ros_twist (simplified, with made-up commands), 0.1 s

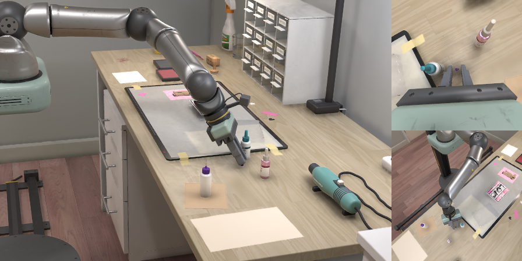R 602 -442 16, 45 -21 -87, -42 -91 0, 20. Camera 18 -1928 742, 27 89 -38, 96 -28 2

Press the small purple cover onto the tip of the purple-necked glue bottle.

twist: {linear: {x: 0.000, y: 0.000, z: 0.000}, angular: {x: 0.00, y: 0.00, z: 0.00}}
gripper: {position: 0.020}
